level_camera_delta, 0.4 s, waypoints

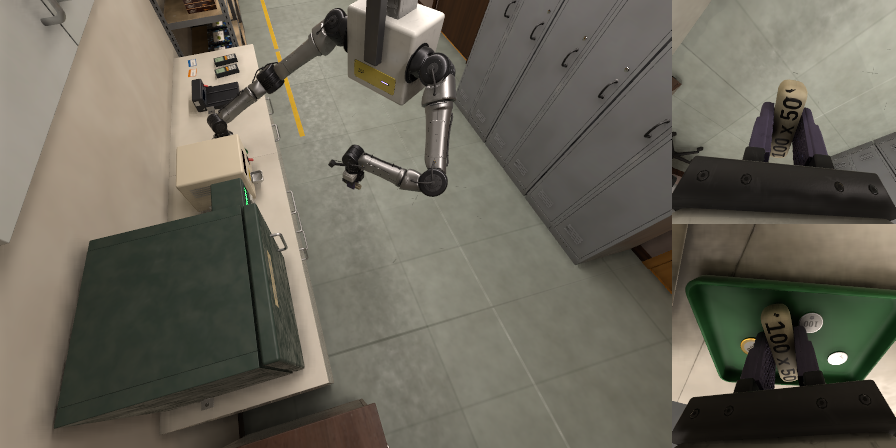R -597 1071 1066, 1 100 -1, -88 1 48, 23. L 37 1026 793, 0 100 0, 55 0 83, 23. Base. Camera 1161, -3 87 49, 100 4 0

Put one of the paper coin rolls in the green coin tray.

R500501500500500500515 L500499500500500500477 B500500500
